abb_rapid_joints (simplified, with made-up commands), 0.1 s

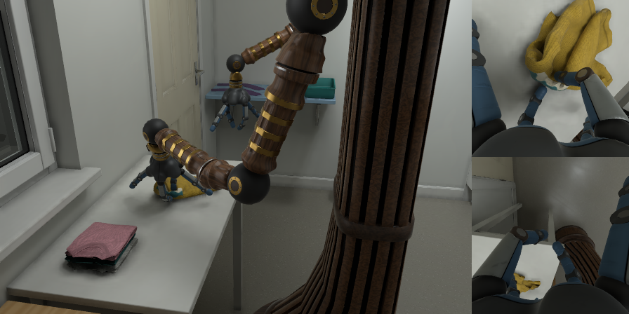R joints 98 83 -121 110 71 -64 -126, 412 -610 930, -1 0 -100, -81 58 1, 20, tips 0 -20 179, 146 0 158, 0 20 179, -146 0 158. L joints 15 15 -51 92 27 -89 128, 559 -94 834, 0 -34 -94, -1 -94 34, 29, tips 0 24 179, 146 0 157, 0 -24 179, -145 0 159. Torso joints 509. Base. Camera 85 1178 1521, 17 -91 -38, -98 -18 -1
T_ROB_R: MoveAbsJ [98.2,82.9,-121.3,109.6,71.2,-63.8,-126.4], v10, fine, tool0;
T_ROB_R: g_MoveTo 19.9;
T_ROB_R: Set_thumb [0.0,-19.8,178.7];
T_ROB_R: Set_index [145.9,0.0,157.7];
T_ROB_R: Set_middle [0.2,19.8,178.9];
T_ROB_R: Set_ring [-146.0,0.1,157.5];
T_ROB_L: MoveAbsJ [15.4,14.6,-50.9,92.1,27.4,-88.9,127.7], v10, fine, tool0;
T_ROB_L: g_MoveTo 29.0;
T_ROB_L: Set_thumb [0.0,24.3,178.9];
T_ROB_L: Set_index [145.6,0.1,157.4];
T_ROB_L: Set_middle [-0.1,-24.3,178.8];
T_ROB_L: Set_ring [-144.7,0.0,158.8];
Set_torso [509.1];
Set_base [0.0,0.0,0.0];

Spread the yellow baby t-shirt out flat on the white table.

T_ROB_R: Set_thumb [0.0,-20.4,178.6];
T_ROB_R: Set_middle [0.3,19.7,178.9];
T_ROB_R: Set_ring [-146.3,0.1,157.8];
T_ROB_L: MoveAbsJ [15.4,14.9,-51.0,92.8,27.3,-90.0,127.3], v40, fine, tool0;
T_ROB_L: g_MoveTo 29.6;
T_ROB_L: Set_thumb [0.0,24.8,179.0];
T_ROB_L: Set_index [145.9,0.1,157.2];
T_ROB_L: Set_middle [0.0,-24.5,178.8];
T_ROB_L: Set_ring [-146.8,0.0,157.1];
Set_base [0.1,0.0,0.0];
